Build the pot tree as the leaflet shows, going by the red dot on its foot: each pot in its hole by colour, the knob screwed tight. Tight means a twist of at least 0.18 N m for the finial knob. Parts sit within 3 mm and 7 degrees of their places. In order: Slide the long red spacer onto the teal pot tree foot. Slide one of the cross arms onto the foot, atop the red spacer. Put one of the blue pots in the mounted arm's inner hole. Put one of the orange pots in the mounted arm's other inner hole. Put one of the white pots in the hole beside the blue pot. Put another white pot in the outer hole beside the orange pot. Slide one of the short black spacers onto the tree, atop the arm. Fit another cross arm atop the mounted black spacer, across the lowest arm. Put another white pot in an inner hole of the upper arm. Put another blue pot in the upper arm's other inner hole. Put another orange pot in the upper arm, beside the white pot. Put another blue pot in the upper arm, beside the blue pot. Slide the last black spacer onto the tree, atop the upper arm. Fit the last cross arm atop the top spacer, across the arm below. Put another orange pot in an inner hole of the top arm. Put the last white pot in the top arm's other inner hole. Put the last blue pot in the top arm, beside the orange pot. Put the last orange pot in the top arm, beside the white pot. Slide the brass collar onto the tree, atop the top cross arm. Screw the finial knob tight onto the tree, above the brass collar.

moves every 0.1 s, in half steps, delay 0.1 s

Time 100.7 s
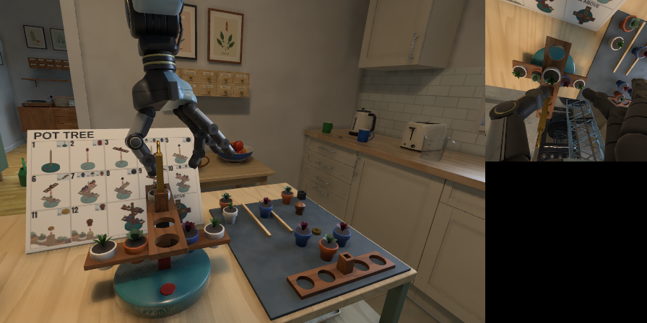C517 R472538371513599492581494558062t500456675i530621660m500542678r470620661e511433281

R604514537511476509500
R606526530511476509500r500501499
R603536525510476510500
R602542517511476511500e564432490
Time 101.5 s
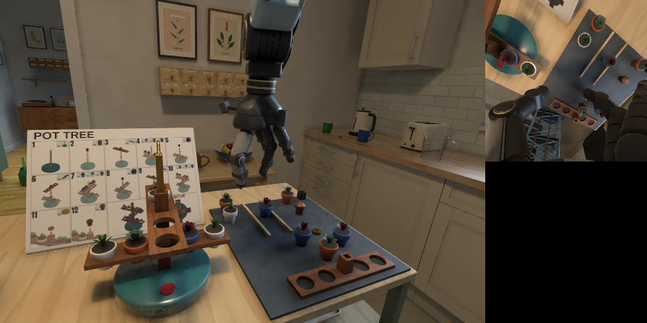C517 R515550380496600508557496582064t500455675i530624657m500542678r470624657e533411289

R586546513508480511500e565460534
R582548515506482511500e541480530
R579552517504484510500e525494534
R575554519504486507500e521500541
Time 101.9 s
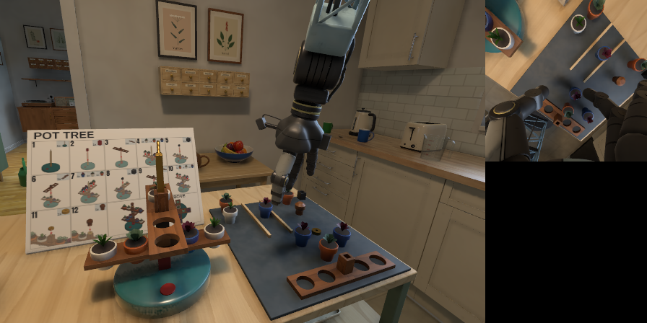C517 R533559383486598511545496589064t500455675i530624657m500542678r470624657e540410299

R564558516501492504500e522502545
R545558512501496501500e528500545
R523550509e532496536
R510536504e524492521
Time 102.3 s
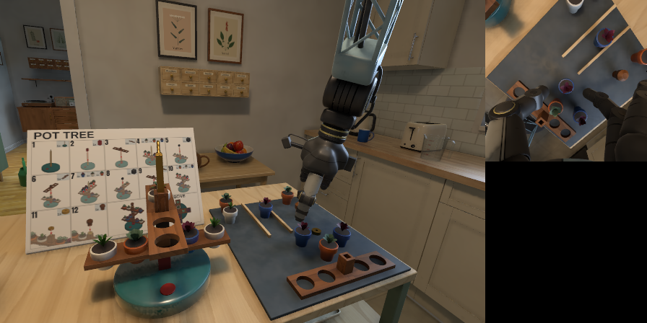C517 R545571385483598512540496592064t500455675i530624657m500542678r470624657e542414311

R501524501e517490506
R497514503
R497510503
hold
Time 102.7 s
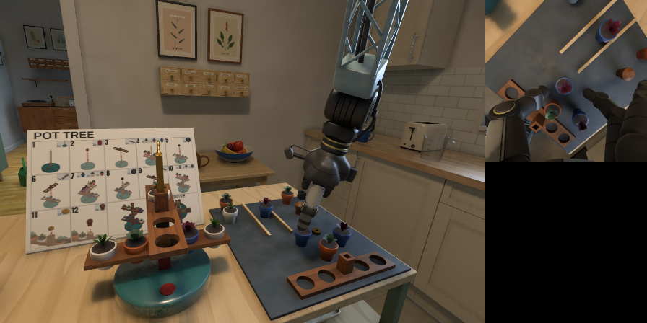C517 R545575386483598512540495592064t500455675i530624657m500542678r470624657e542415313

hold
R499502501
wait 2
R499526501t500503500m500497500
R497548500499500501500t500505500m500495500
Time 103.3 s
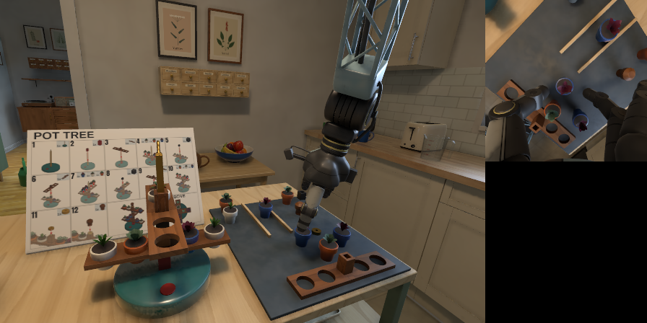C517 R545576385483598512540495592063t500456675i530624657m500542678r470624657e542416314

R497554503
R499544504t500505500m500495500
R499530501t500504500m500495500
R497518503t500504500m500495500
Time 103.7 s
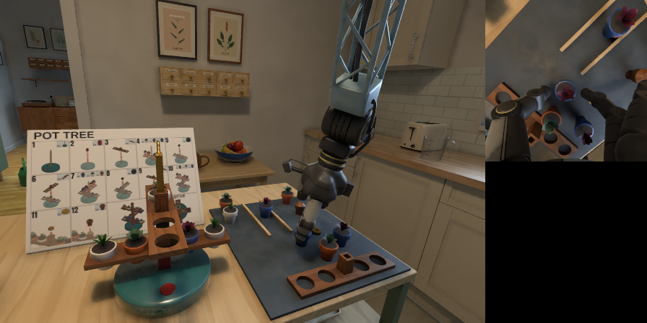C517 R545586385483598512540496592052t500461676i530624657m500536678r470624657e541421321

R497510503t500504500m500495500
Rt500504500m500495500e509486489
Rt500504500m500495500
Rt500504500m500495500
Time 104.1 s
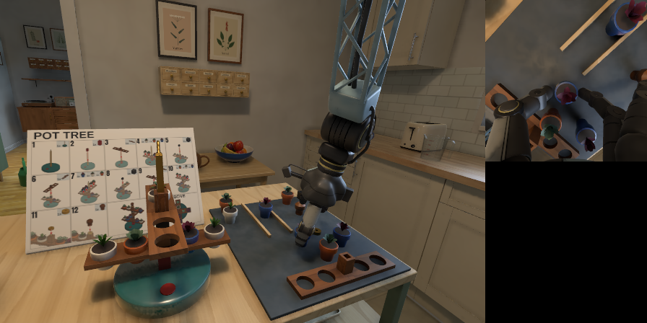C517 R545586385483598512540496592043t500464676i530624657m500531678r470624657e540422321

R499500501t500504500m500499500
R499494501t500501500m500497499
R497484503t500504499i500498502m500491497r500496504
R494472500t500507498i500493506m500486496r500493506
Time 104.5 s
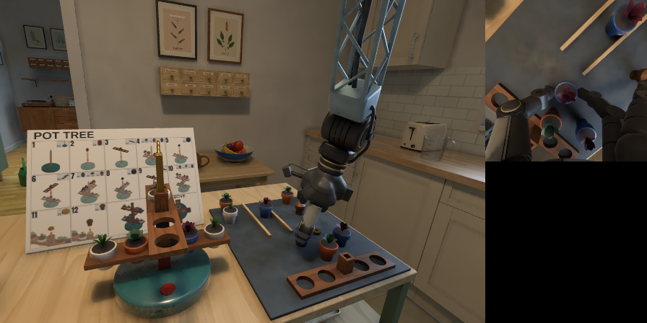C517 R545585385483598512540496592040t500466676i530624657m500530678r470624657e541420320

R480454491t500508498i500491508m500486496r500493506
R462440479500502500500t500509498i500491507r500492506
R441434466500508500500i500491506r500492506e530432417
R429434460499514499500i500493505r500492506e543428415
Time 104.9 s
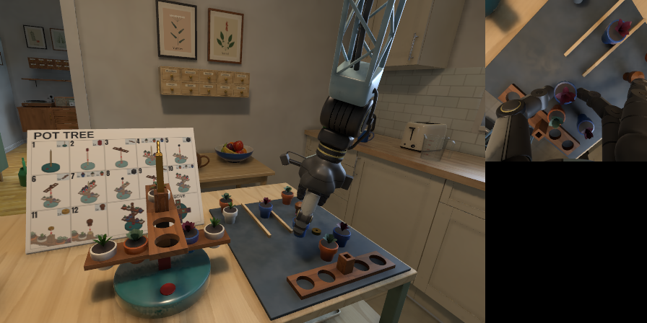C517 R540575382482598512541496591038t500467676i530613666m500528678r470616664e543412309

R425436459499518499500r500492505e547434417
R427442460500520500500i500501499r500492505e540444418
R425444459500520500500r500493504e534450418
R424446457499522499500r500493504e531456421
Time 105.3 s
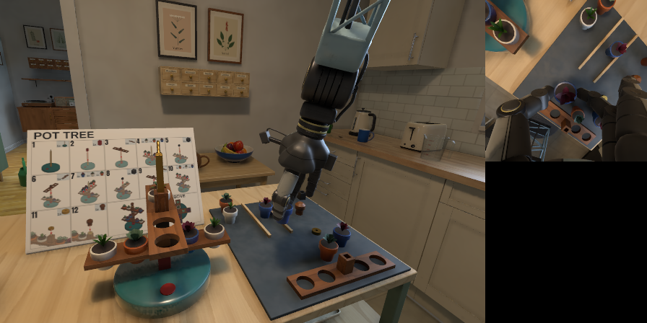C517 R525561373484598514553496585038t500467676i530605672m500528678r470606671e547403294

R424446457499522499500e531460424
R422448459500522500500r500495502e531466427
R420450456500524500500e531470432
R417452453500524500500i500505497r500496501e531472438
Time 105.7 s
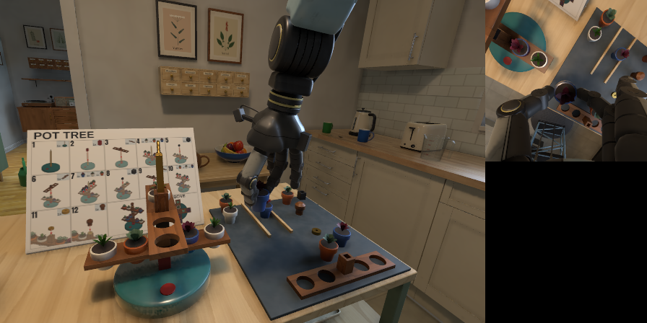C517 R509549364487598517566496575038t500467676i530603674m500528678r470599674e549398281

R415452452500524500500r500496502e529476444
R411458450500524500500e520482446
R407466449499524499500
R404478446499522499500
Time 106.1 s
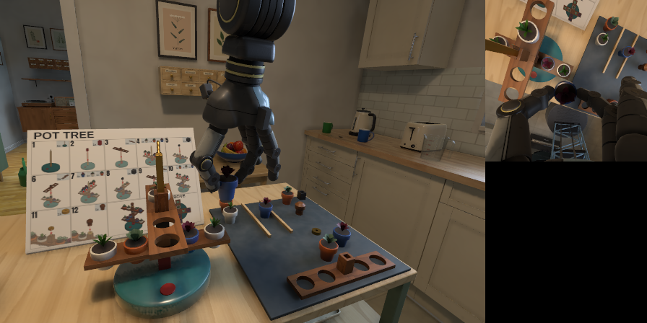C517 R491539353490598519578496562038t500467676i530607671m500528678r470595676e548398272

R404492446500518500500
R418512454499512501500
R439530467499506501500
R466540483
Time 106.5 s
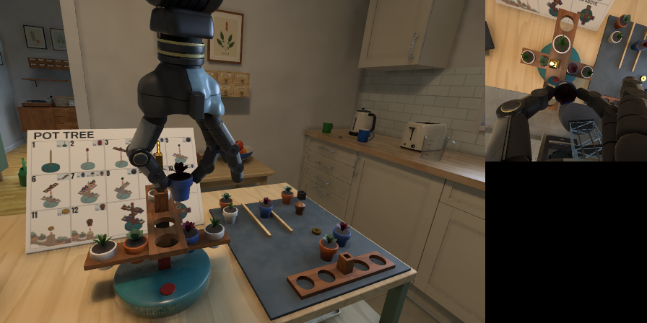C517 R473538342493598519585496552038t500467676i530608671m500528678r470595677e539403265

R484536493
R496526501
R499516504
R499510501
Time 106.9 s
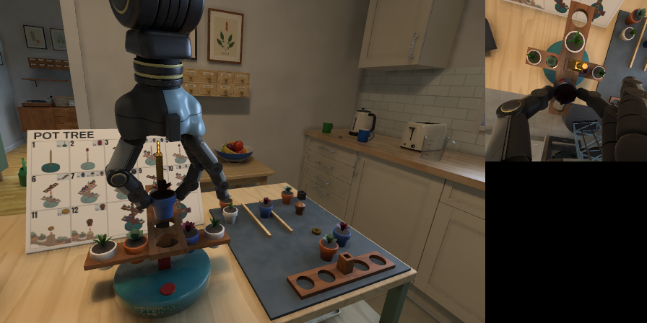C517 R470544341493598519585496552038t500467676i530608671m500528678r470594677e535406265

hold
hold
R499502504
hold
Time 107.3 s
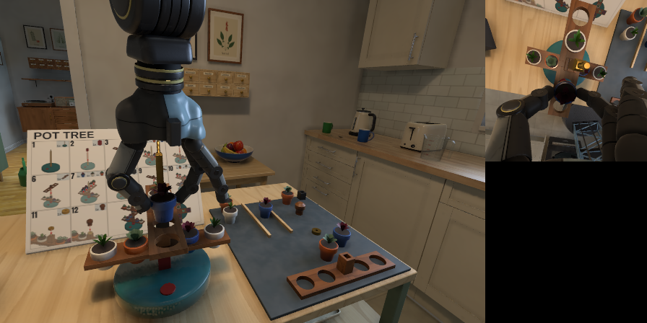C517 R470545340493598519585496552038t500467676i530608671m500528678r470594677e536406265

hold
R499514504501500501500t500508498m500489497
R499526504501500504500t500507498m500490498
R499534504t500506498m500492498
R499534504t500505499
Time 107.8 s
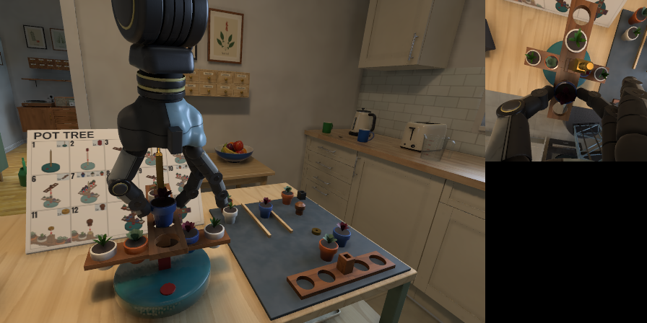C517 R470549341491598520585497552038t500467676i530608671m500529678r470595677e534407266

R499528501i500501499m500493498r500502499
R499520501i500502498r500503498
R500512503i500503498m500494499r500505498
R500510503t500504499i500505496r500505497
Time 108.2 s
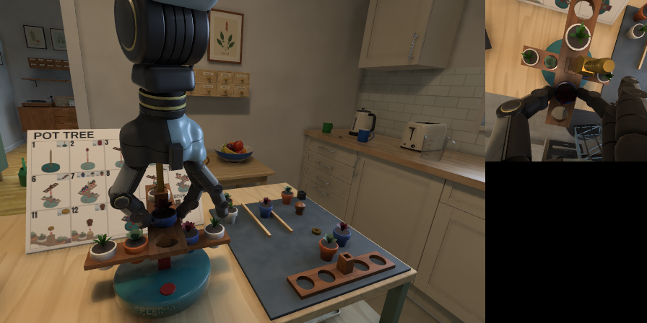C517 R470553341491598520585497552039t500467676i530605672m500529678r470597675e532409267

Ri500507495r500505498
Rr500504498
Ri500506496
Rr500502499
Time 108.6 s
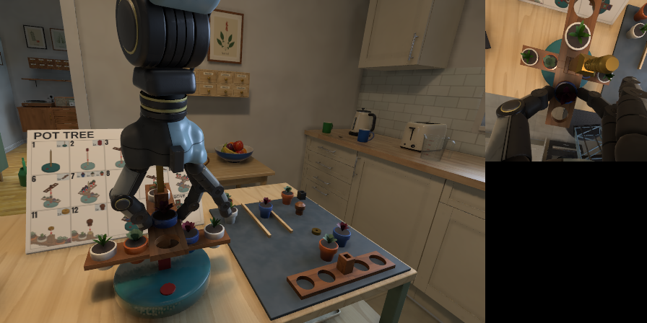C517 R470553341491598520585498552039t500467676i530608670m500529678r470602673e532409267

Rt500503499i500504497m500495499
Rt500501500i500499501m500498500r500500499
R497504503503500500500t500499500i500496503m500501500r500499501
R499504501504500501500
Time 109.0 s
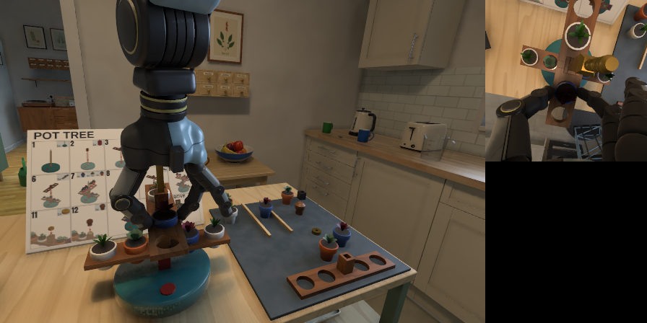C517 R470553341491597520585497552041t500466676i530610669m500530679r470603672e532409267

Rt500499500m500501500
R500498503501500501500t500498500m500501500r500499500
R499492504t500496500m500503500
R500472503t500493500i500506495m500508500r500507495
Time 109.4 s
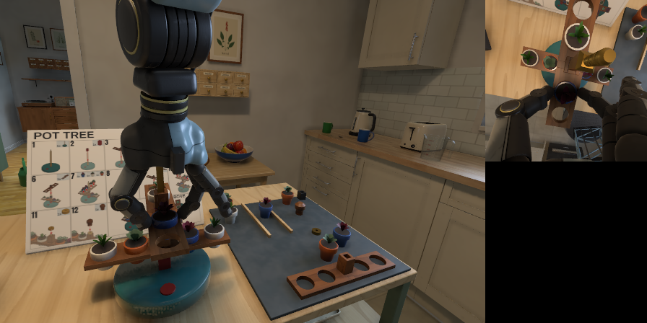C517 R470552341490597522585497552044t500464676i530607671m500532679r470602673e533408266

R507452507t500490500i500512491m500510499r500515490
R530440524499500499500i500509493m500509499r500517488
R552440544t500495500i500515488r500514490
R568460565496498496500i500512490r500509493
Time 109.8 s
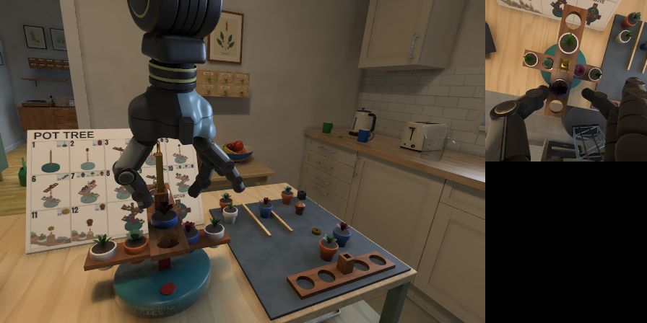C517 R476540345490597522585497552063t500456676i530613667m500542678r470618662e541402266

R573484580493498496500i500510492r500506496
R562506594492496494500i500509492
R545516602493496493500i500505496
R525526608492496491500i500504497
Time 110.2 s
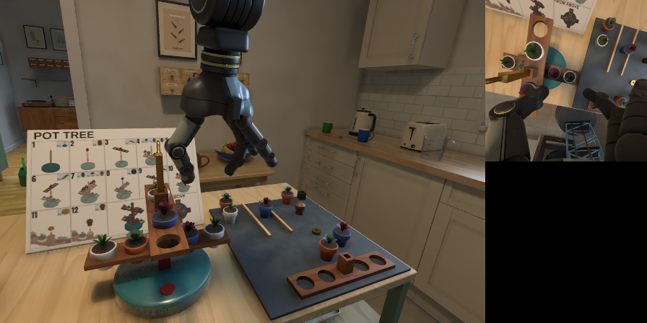C517 R490540365494599516583497555064t500455676i530623658m500543678r470624657e544401279

R509534609493498493500
R498538612492498494500
R494540610493498496500r500500499
R490544609493496496500
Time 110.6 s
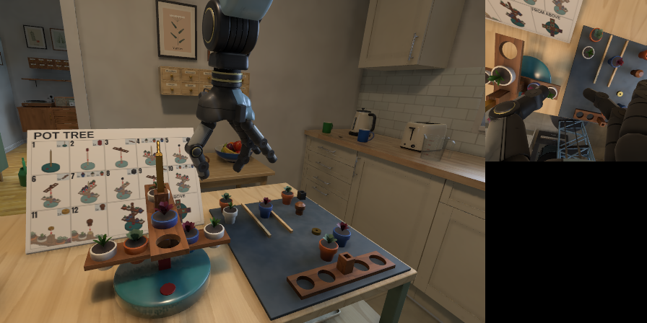C517 R491546385497599510582496557064t500455676i530624658m500543678r470624658e535413297

R488546607494496494500r500501499
R492550606494496494500
R497552605494498494500
R504558603494498497500
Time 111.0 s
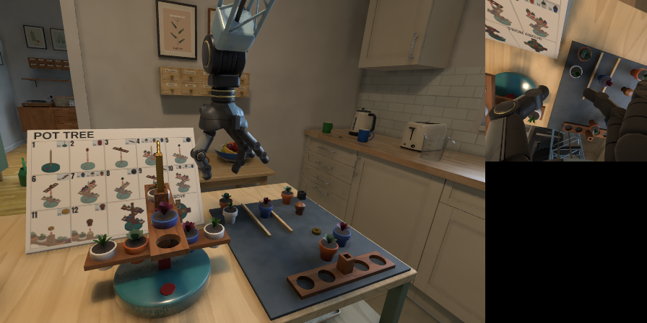C517 R490556406502600505581495559064t500455676i530624658m500543678r470625656e529429316

R508562596494498497500
R511564579
R507562558
R503554534
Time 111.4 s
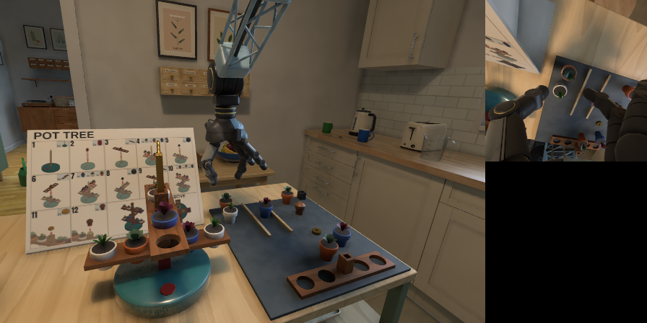C517 R492568423504600501580496560064t500455676i530624658m500543678r470625657e527445331

R501542516
R497528506
R499518501
R499512501
